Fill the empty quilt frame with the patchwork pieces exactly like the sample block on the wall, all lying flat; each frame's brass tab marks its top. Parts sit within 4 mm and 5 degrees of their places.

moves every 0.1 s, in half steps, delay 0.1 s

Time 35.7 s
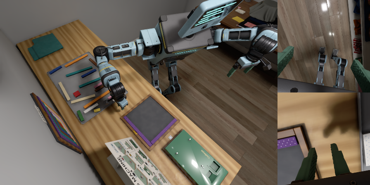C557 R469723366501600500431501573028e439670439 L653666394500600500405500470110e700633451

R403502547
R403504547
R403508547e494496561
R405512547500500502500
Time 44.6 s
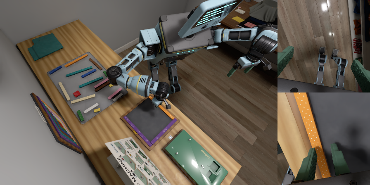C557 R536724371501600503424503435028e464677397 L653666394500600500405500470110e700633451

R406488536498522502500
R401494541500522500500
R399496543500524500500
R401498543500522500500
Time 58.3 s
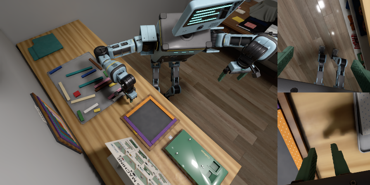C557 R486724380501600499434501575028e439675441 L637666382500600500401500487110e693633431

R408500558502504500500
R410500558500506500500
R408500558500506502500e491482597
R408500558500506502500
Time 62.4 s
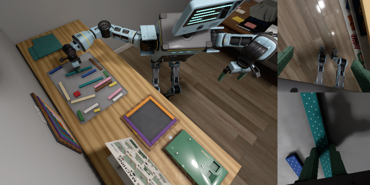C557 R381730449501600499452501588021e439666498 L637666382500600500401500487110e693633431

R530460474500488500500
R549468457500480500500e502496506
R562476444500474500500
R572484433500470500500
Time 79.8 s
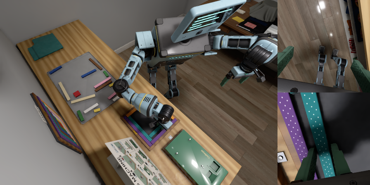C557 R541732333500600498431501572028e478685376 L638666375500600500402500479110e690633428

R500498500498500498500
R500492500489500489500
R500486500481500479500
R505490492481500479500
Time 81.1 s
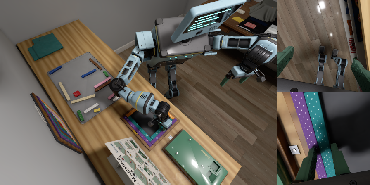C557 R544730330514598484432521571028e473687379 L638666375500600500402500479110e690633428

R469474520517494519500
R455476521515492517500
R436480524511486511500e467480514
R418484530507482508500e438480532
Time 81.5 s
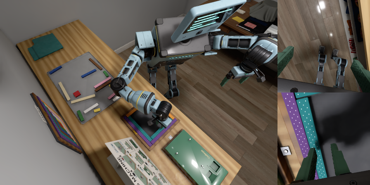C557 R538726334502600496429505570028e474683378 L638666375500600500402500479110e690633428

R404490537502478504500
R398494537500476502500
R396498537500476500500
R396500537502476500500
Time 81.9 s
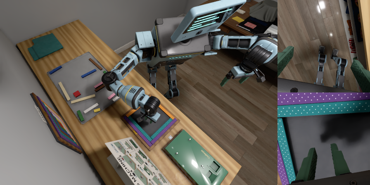C557 R519723341499600498418501558028e459680387 L638666375500600500402500479110e690633428

R394500539502476500500
R396500539500476500500
R396500537500476502500
R396500537500476502500
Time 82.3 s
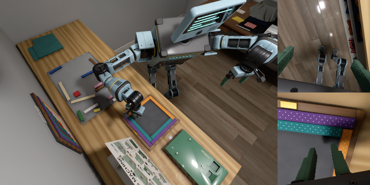C557 R496723350500600499409501542028e443678404 L638666375500600500402500479110e690633428

R396500537500476500500
R396498537500476500500
R394498537500476502500
R396500539500476502500
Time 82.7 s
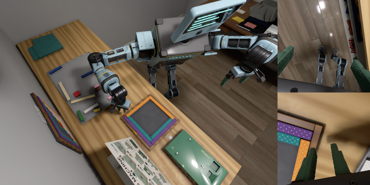C557 R474723358500600499403501525028e433673423 L638666375500600500402500479110e690633428

R394500539500476500500
R396500537500476500500e485486573
R396500537500476502500e491490567
R396500537500474502500
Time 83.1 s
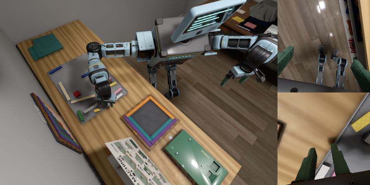C557 R452723367500600499400501508028e429668440 L638666375500600500402500479110e690633428

R394500539502474502500
R396500539500476500500
R396500539500476500500
R394498539500476502500
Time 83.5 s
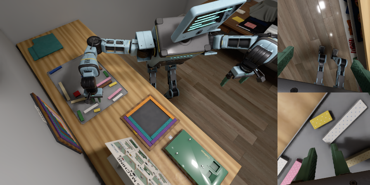C557 R430723375501600499401501489028e428665452 L638666375500600500402500479110e690633428

R396498539500474502500
R398500539500474502500e501502518
R396500539500476502500e501506510
R396500537500476502500e500504500
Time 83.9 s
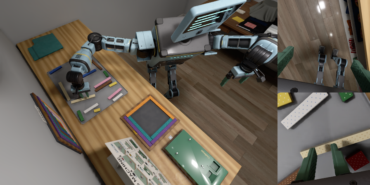C557 R405723385501600499405500469028e428665458 L638666375500600500402500479110e690633428

R396502537500476502500e497506486
R396506537500474502500
R398510537500474502500
R400512537502476502500
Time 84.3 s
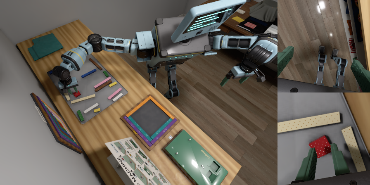C557 R382723393501600499412500452028e428666454 L638666375500600500402500479110e690633428

R414516532502480502500
R434516525500484502500
R457514515500490502500
R476512508500494502500
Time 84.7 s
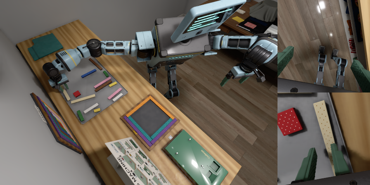C557 R367726399501600499419500442028e428668445 L638666375500600500402500479110e690633428

R490506501
hold
R500500498500500500500
hold
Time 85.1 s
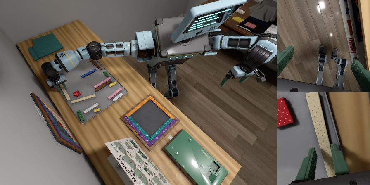C557 R364728400500600499420500440028e429670441 L638666375500600500402500479110e690633428

hold
R498512498502500500500
R498524498
R498528498
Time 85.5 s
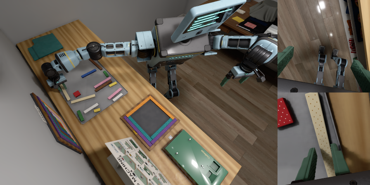C557 R363728400501600500420500440028e429670440 L638666375500600500402500479110e690633428

R500522500
R500512500
hold
hold
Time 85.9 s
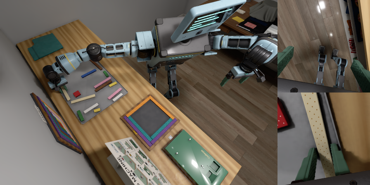C557 R363733400501600500420501439028e429671439 L638666375500600500402500479110e690633428

R500500500500500498487
hold
hold
hold
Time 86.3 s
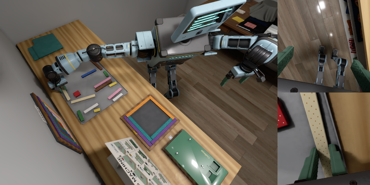C557 R363733400502600500420501440021e429671438 L638666375500600500402500479110e690633428

R500498500
R500484500502500500492
R504468498
R520460495
R538460491498498500500
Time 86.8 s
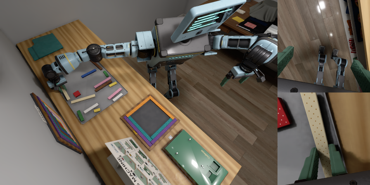C557 R364730400502600501420502439021e429671438 L638666375500600500402500479110e690633428

R559466490
R579474485
R595484480500498500500e500486562
R605492477e504494556
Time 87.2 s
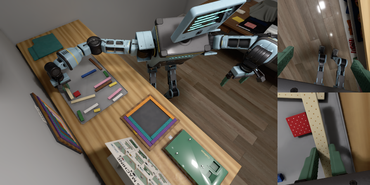C557 R375723397501600500421501439021e428666452 L638666375500600500402500479110e690633428

R611496476500498498500e503498542
R611498478
R611500476500498498500
R611502476500498498500
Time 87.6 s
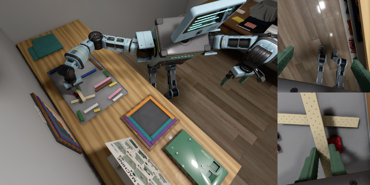C557 R401721392500600501422500438021e429664463 L638666375500600500402500479110e690633428

R611502476
R609502479500498498500
R609500477e497508486
R611500476500498498500
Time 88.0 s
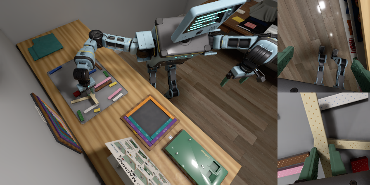C557 R422721388500600501423500437021e429663463 L638666375500600500402500479110e690633428

R611500476500496498500
R611500478
R611500476500498498500
R609502479e498520442
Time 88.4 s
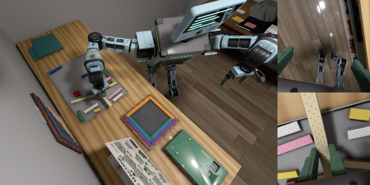C557 R445721383500600500424500435021e428664457 L638666375500600500402500479110e690633428

R609500479500498498500
R609500477
R611500478500498500500
R611500478500498500500
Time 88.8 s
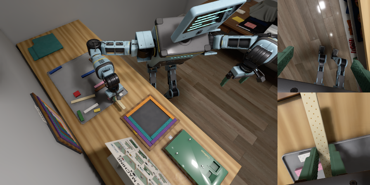C557 R468721378500600500425500434021e428668443 L638666375500600500402500479110e690633428

R609500479500498498500
R611500478502498498500
R611500478
R609500479500498500500
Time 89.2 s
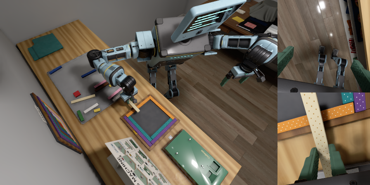C557 R492721373500600500426500433021e433673422 L638666375500600500402500479110e690633428

R609502479
R609504479500498498500e568516405
R611510478500496498500
R607512479
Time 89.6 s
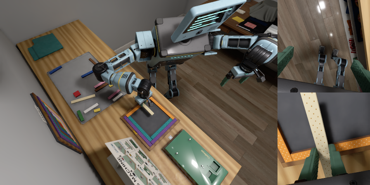C557 R515722368500600501426501432021e446678400 L638666375500600500402500479110e690633428

R591516484500498500500
R571518487
R547516491
R526512494
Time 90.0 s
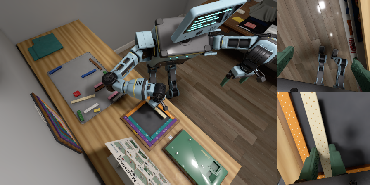C557 R536725364500600501428500431021e464683384 L638666375500600500402500479110e690633428

R512508499
hold
hold
hold
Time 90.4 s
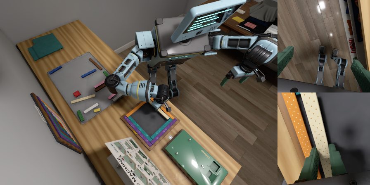C557 R538727363500600500428500431021e465683383 L638666375500600500402500479110e690633428

R498508500502500502500
R496516500502500506500
R498514498
R502510498
R502514498498500498500
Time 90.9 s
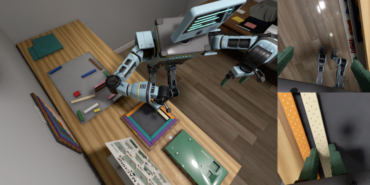C557 R538729363498600502428499431021e466684383 L638666375500600500402500479110e690633428

R500518500496500496500
R500512500
R500504500
hold
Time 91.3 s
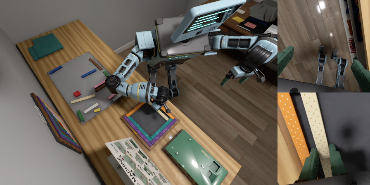C557 R538732363499600500428499431021e465686383 L638666375500600500402500479110e690633428

hold
R500500500500500498510
R500500500500500498507
R500500500500500500500
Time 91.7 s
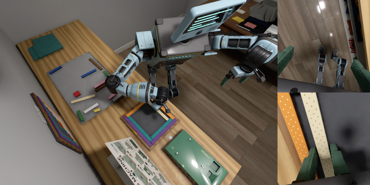C557 R538732363500600499428500431028e465686384 L638666375500600500402500479110e690633428

hold
R500498500506500494500
R500492498517500483500
R504490502523500478500e483496511
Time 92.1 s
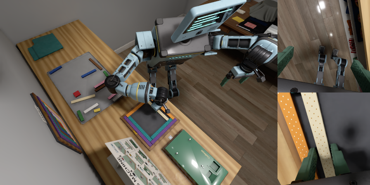C557 R538732363503600503428504431028e465686384 L638666375500600500402500479110e690633428

R513494511519500481500
R519498517511500489500
R515500515506500496500
R509500507
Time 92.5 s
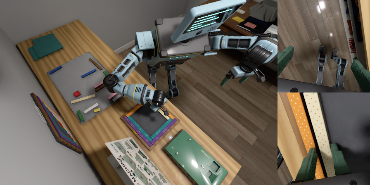C557 R541731365514598515429520432028e462686386 L638666375500600500402500479110e690633428

hold
hold
hold
R491490493493500509500
R483478485485500515500
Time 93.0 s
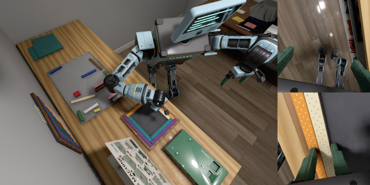C557 R541730366514598514429520432028e463686385 L638666375500600500402500479110e690633428

R471472490483506517500
R460474499485514517500
R442480504489522513500
R428486507495528508500
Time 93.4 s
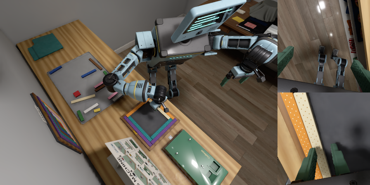C557 R536725364504600504424505435028e462682385 L638666375500600500402500479110e690633428

R416490510498532504500
R411494512500536502500
R411498512500536500500
R409500512502538500500
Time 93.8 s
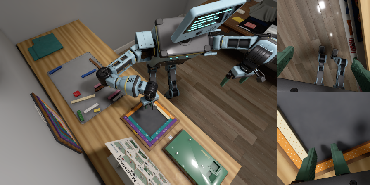C557 R519723366500600500411500454028e449680396 L638666375500600500402500479110e690633428

R409500512502538500500
R409500512500536500500
R409500512500536500500
R409500512500536500500
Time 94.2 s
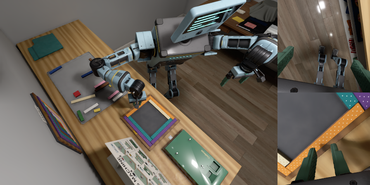C557 R499723369501600501402501480028e437676413 L638666375500600500402500479110e690633428

R409500512500538500500
R409500512500538502500
R411500512500536502500
R409500512500536500500
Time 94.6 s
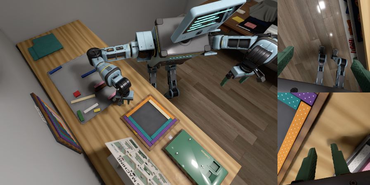C557 R480723372501600501400501508028e431671430 L638666375500600500402500479110e690633428

R409500512500536500500e490486561
R409500512500536500500e494494555
R410500510500538500500e495492550
R409502512500538502500
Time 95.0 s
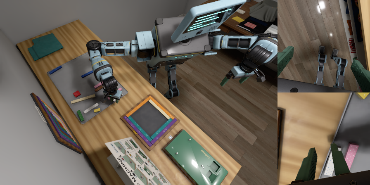C557 R461723375501600500406501534028e428668444 L638666375500600500402500479110e690633428

R409500514500536502500
R409500514500536500500
R409500512500538500500
R411500512500538502500
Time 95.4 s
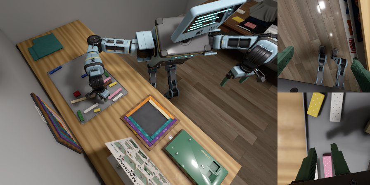C557 R441723378502600500419501559028e428665453 L638666375500600500402500479110e690633428

R411502512500536502500e501498514
R411506512500536500500e501502510
R409508514500538500500e501502508
R411512514500536502500e500500502
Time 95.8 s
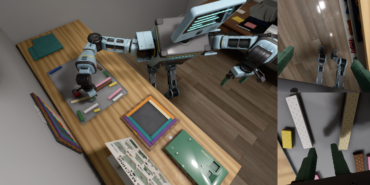C557 R422724381502600500438501579028e428664457 L638666375500600500402500479110e690633428

R424514509500530502500e500504496
R442516508500524500500
R464514504500516500500
R480512503500508502500
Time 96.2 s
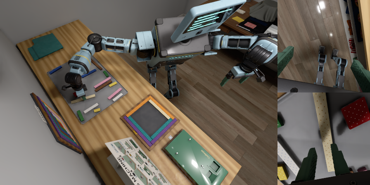C557 R405727383502600500460501592028e428665455 L638666375500600500402500479110e690633428

R492506501
hold
hold
hold
